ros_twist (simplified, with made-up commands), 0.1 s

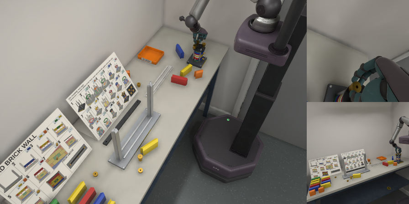R 433 -123 152, 1 0 -100, -29 -96 0, 16, tips 15 31 124, 24 61 125, 5 62 125, -10 43 56, -22 42 51. Base. Camera -60 1314 1258, 33 -56 -76, -86 -51 0

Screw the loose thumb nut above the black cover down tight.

twist: {linear: {x: 0.005, y: -0.011, z: 0.000}, angular: {x: 0.06, y: 0.01, z: -1.72}}
gripper: {position: 0.001}
thumb: {thumb_x: 0.000, thumb_y: 0.000, thumb_z: 0.000}
index: {index_x: 0.000, index_y: 0.000, index_z: 0.000}
middle: {middle_x: 0.000, middle_y: 0.000, middle_z: 0.000}
ring: {ring_x: 0.000, ring_y: 0.000, ring_z: 0.000}
little: {little_x: 0.000, little_y: 0.000, little_z: 0.000}
cmd_vel: {linear: {x: 0.000, y: 0.000}, angular: {z: 0.00}}
